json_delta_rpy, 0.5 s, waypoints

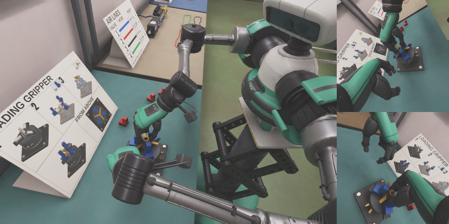R 484 172 129, 2 3 -100, 94 35 3, 6, tips 16 31 125, 16 61 126, 6 44 66, -10 42 59, -21 40 54. L 510 308 147, 0 2 -100, -33 94 1, 41, tips 15 -19 124, 24 -75 125, 6 -75 125, -10 -40 66, -21 -39 60. Base. Camera 461 548 634, -7 -71 -70, -99 0 10

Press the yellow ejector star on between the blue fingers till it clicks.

{"right": {"position": {"x": -0.1, "y": -0.5, "z": -9.7}, "grip": 0.00, "thumb": {"thumb_x": 0.9, "thumb_y": 8.1, "thumb_z": -2.1}, "index": {"index_x": 1.0, "index_y": -8.4, "index_z": -2.3}, "middle": {"middle_x": -0.1, "middle_y": 0.0, "middle_z": -0.2}, "ring": {"ring_x": -0.1, "ring_y": 0.2, "ring_z": 0.0}, "little": {"little_x": 0.4, "little_y": -0.5, "little_z": 0.6}}, "left": {"position": {"x": -0.1, "y": -0.1, "z": 0.1}, "thumb": {"thumb_x": -0.5, "thumb_y": -0.2, "thumb_z": 0.0}, "index": {"index_x": 0.0, "index_y": -0.1, "index_z": -0.2}, "middle": {"middle_x": 0.0, "middle_y": 0.0, "middle_z": -0.1}, "ring": {"ring_x": 0.0, "ring_y": 0.1, "ring_z": 0.0}, "little": {"little_x": 0.4, "little_y": -0.1, "little_z": -0.6}}}
